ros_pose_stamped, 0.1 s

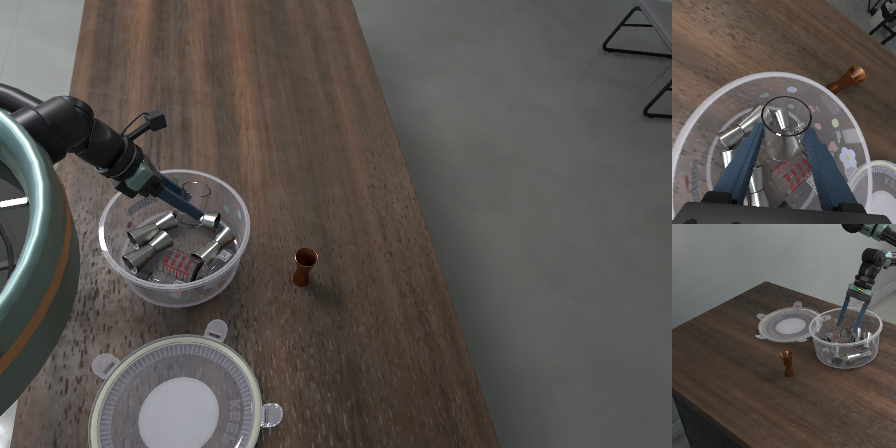R 508 -89 976, 43 -44 -79, -39 -88 28, 47. Camera 151 -498 1706, 55 21 -81, 56 -81 17
pose: {position: {x: 0.5083, y: -0.0892, z: 0.9757}, orientation: {x: 0.932, y: -0.156, z: 0.262, w: 0.194}}
gripper: {position: 0.0466}

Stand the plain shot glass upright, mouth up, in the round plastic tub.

pose: {position: {x: 0.5087, y: -0.0903, z: 0.9593}, orientation: {x: 0.903, y: -0.256, z: 0.310, w: 0.153}}
gripper: {position: 0.0428}
